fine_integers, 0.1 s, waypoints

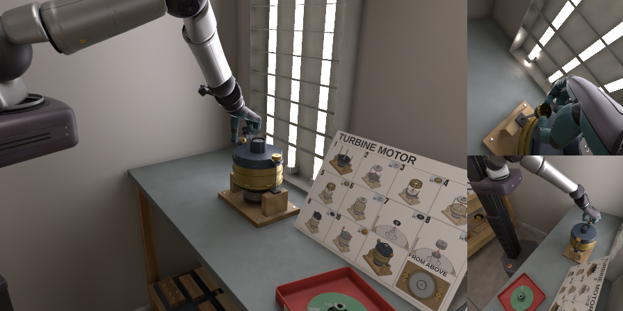R 677 -84 187, -1 0 -100, 100 -4 -1, 11, tips 17 27 107, 19 63 108, 7 44 72, -10 40 64, -22 39 58. Base. Camera -192 -754 572, 72 59 -37, 63 -78 -1
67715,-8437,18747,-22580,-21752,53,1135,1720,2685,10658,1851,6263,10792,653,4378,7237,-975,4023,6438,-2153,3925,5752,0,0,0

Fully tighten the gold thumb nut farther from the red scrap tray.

67606,-8260,18631,-24353,-19791,45,0,1997,5011,9517,2244,4158,9437,652,4378,6850,-975,4022,6148,-2016,3973,5471,-26,4,5
